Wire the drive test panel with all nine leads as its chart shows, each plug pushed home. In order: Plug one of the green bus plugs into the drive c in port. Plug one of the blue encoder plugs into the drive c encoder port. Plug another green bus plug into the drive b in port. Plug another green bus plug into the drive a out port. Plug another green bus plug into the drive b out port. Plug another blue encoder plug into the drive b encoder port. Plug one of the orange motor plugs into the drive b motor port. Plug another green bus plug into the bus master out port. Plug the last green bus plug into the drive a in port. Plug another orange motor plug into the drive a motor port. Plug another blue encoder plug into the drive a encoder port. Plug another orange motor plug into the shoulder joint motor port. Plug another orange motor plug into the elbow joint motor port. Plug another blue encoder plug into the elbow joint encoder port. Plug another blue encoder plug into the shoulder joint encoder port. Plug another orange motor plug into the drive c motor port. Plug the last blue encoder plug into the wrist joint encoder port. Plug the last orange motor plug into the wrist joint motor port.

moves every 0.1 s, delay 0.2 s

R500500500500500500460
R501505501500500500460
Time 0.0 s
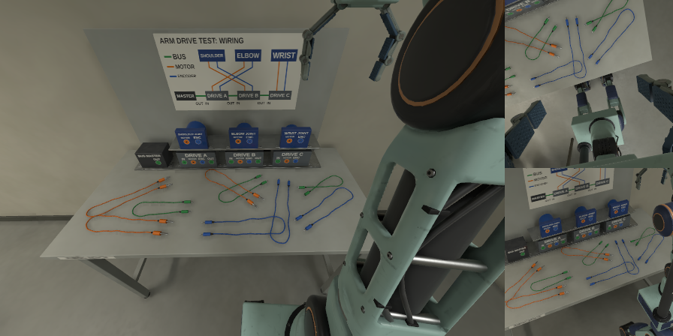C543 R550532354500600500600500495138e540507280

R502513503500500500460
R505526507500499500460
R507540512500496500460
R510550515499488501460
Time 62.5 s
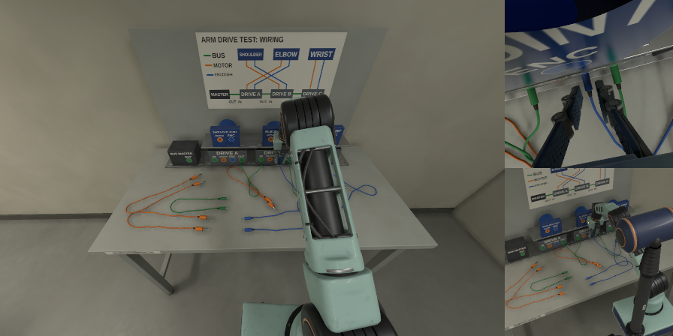C543 R539649428500596528600500500025e529544330

R512483448492540506500
R512488452491545504500
R513491455491547503500
R512494458492547502500
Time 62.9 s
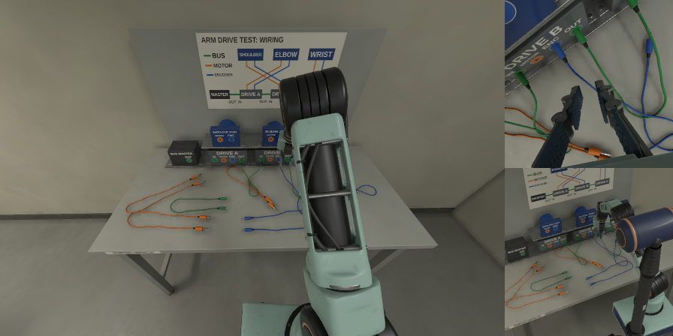C543 R543640408503598521592506461025e525530318

R512495460493547500500
R512497461493546497500
R512500461494546496500e478504496
R512503461495546494500
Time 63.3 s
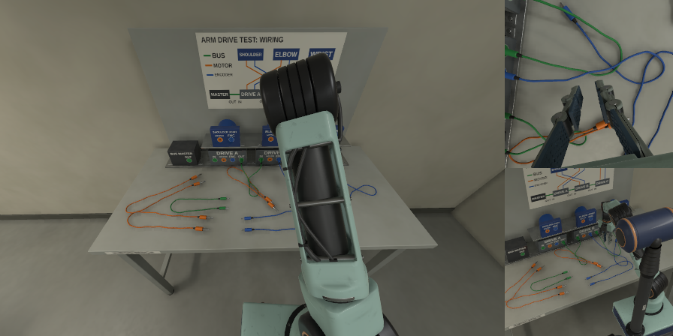C543 R548637389508600505544501410025e517526311

R512504460495546492500
R514507459496546491500
R514512458497545489500
R513521459498539489500
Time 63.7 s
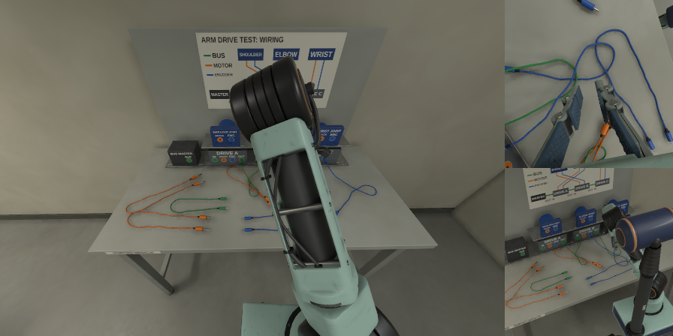C543 R553638371514598490476493403025e508528309

R512528463499531490500
R508525477499517494500
R504519490
R501511497
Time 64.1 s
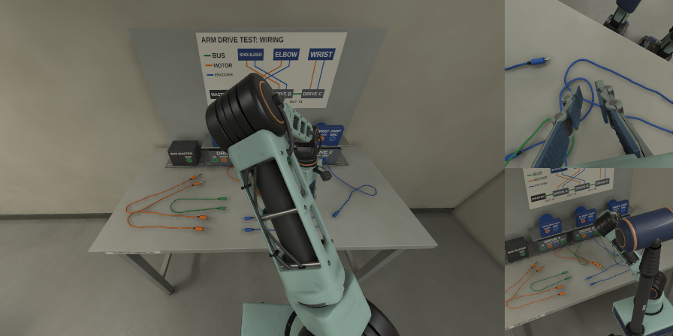C543 R559646354519595477425499434025e500533311

R500504499500500500500
hold
hold
hold
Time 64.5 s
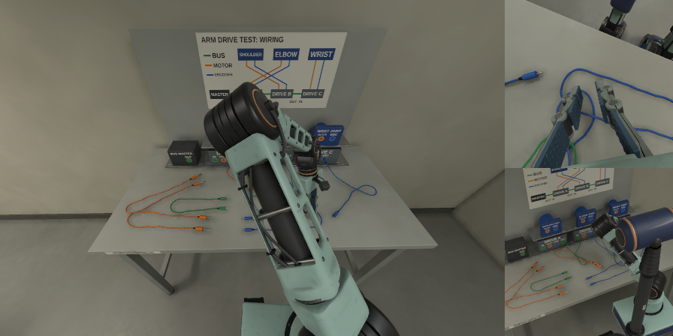C543 R560652351520595475422500438025e499536313

B502503500
B504509500
B507516500
B510522500
B512527500
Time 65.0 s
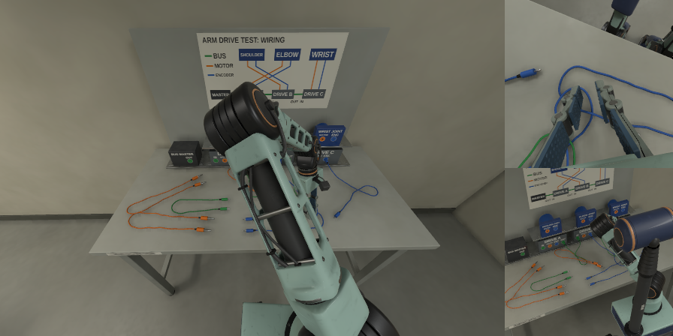C543 R560652351519595475422500438025e500536313

B514531500
B515533499
B515534499
B515533500
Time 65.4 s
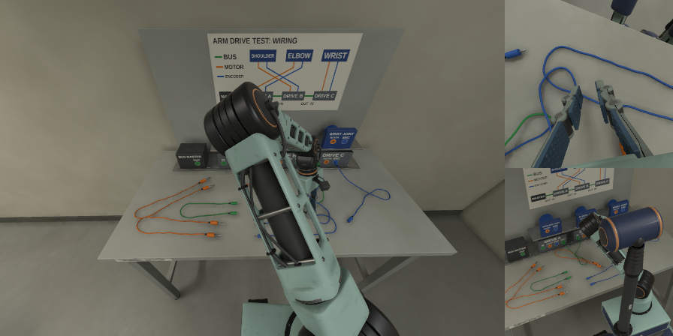C543 R560652351519595475422500438025e501536312

B515532500
B514530500
B512526500
B509521500
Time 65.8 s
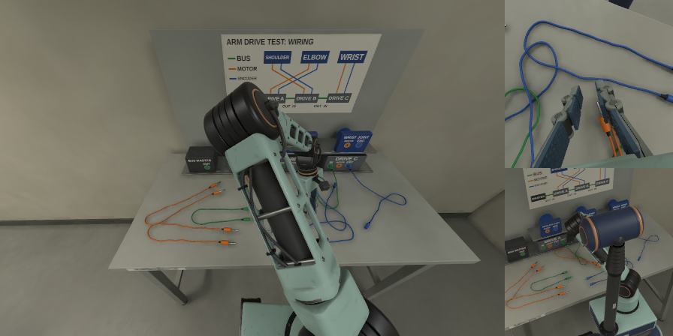C543 R560652351520595475422500438025e501536312

B507515500
B504509500
hold
hold
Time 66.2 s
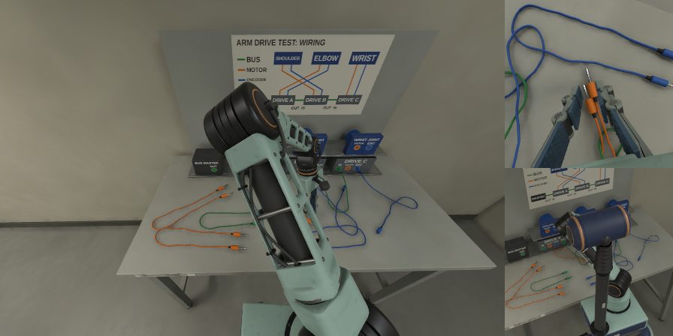C543 R560652351520595475422500438025e500536313

hold
hold
hold
R503501496
R506503491500499500500
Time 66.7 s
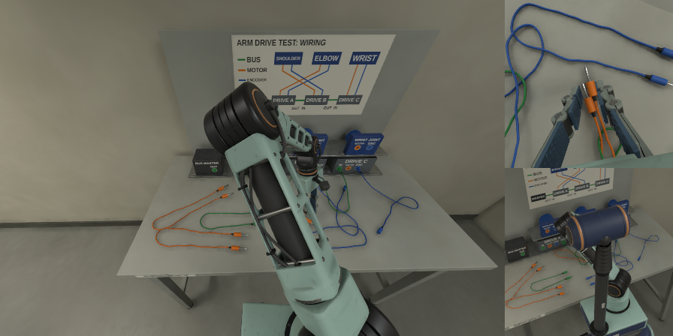C543 R560652351520595475422500438025e499536313

R507504489500498500500
R507504490
R506503490500499500500
R506505491500498499500
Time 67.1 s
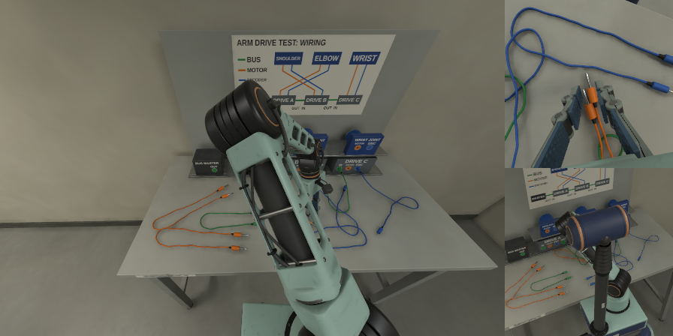C543 R562653348520595476423500436025e500535313

R504513494
R501520498
R500518500
R500510501500500500497
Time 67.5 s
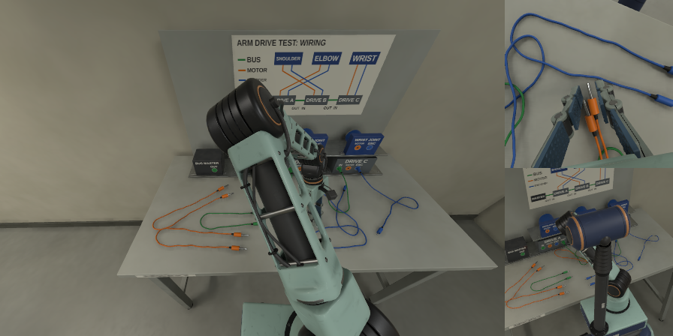C543 R564656345521595476424500435025e500535313

R497504503
R495501506
R492500509
R491500511
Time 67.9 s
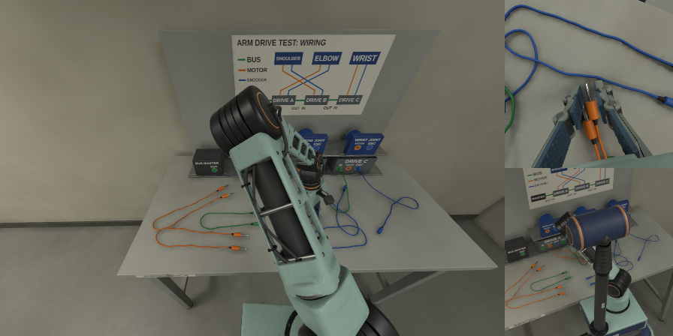C543 R564662345521595476424500435022e500538316

R489500513
R489500513
R493500508
hold
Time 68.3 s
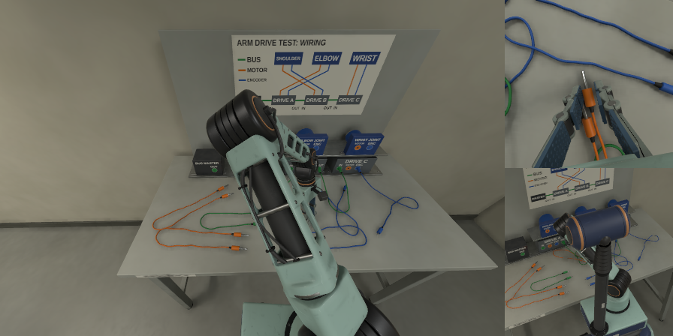C543 R560662350521595476424500435022e498540316

hold
hold
R500500502500500501500
R500500503501500501478
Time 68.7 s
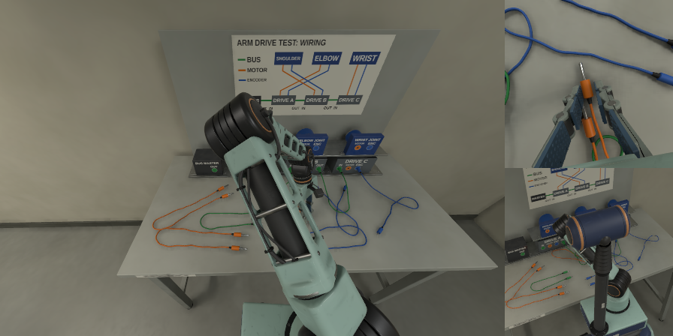C543 R558662352521595476424500435022e498541317

hold
R500501500
hold
hold
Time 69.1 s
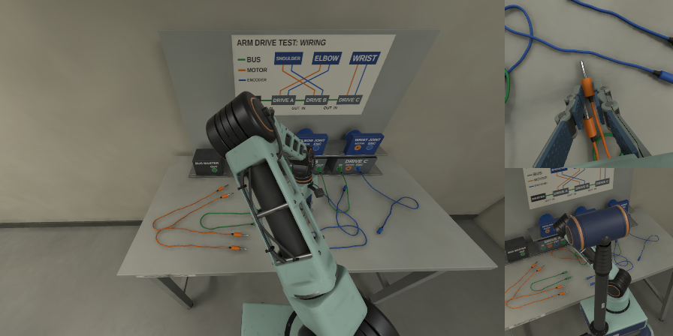C543 R558662353520595476424500435016e498541317

hold
hold
R501493501
R501482502500499501500
